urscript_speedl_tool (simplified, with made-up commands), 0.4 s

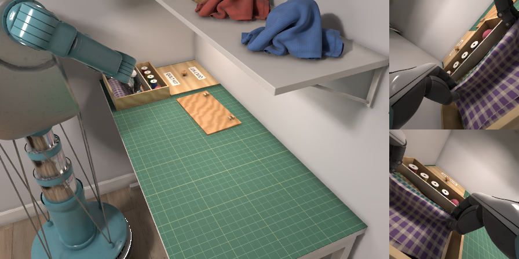R -310 721 1298, 9 99 15, 91 -14 39, 0, tips 15 42 123, 21 55 125, 4 55 124. L -395 724 1481, 8 99 15, -91 14 -39, 0, tips 16 -40 123, 20 -55 125, 4 -55 125. Base. Camera 1587, -2 59 80, 100 4 0

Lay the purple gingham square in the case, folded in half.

right: speedl(in_tool([-0.003, 0.019, 0.030, -0.03, 0.01, 0.00]), a=5)
right: rq_move(255)
right: set_thumb([0.000, 0.000, 0.000])
right: set_index([0.000, 0.000, 0.000])
right: set_middle([0.000, 0.000, 0.000])
left: speedl(in_tool([0.003, -0.010, 0.026, 0.04, 0.00, 0.01]), a=5)
left: rq_move(255)
left: set_thumb([0.000, 0.000, 0.000])
left: set_index([0.000, 0.000, 0.000])
left: set_middle([0.000, 0.000, 0.000])
set_base([0.000, 0.000, 0.000])
